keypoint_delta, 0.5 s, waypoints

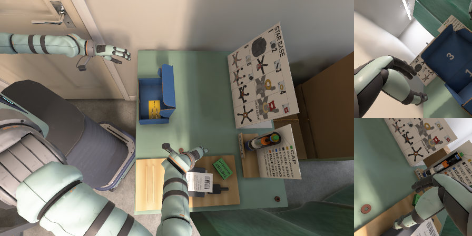R 119 795 70, 0 100 0, 91 0 42, 74, tips 13 -4 104, 18 82 105, 3 83 106. L -180 735 463, 66 75 0, -75 66 1, 43, tips 12 -11 104, 18 -67 106, 4 -67 105. Base. Camera 930, 6 96 27, 100 -7 0

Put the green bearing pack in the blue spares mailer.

R646538446506501481490501524t500500500i500500500m500500500 L501501500506496497499501496t500500501i500500500m500500500
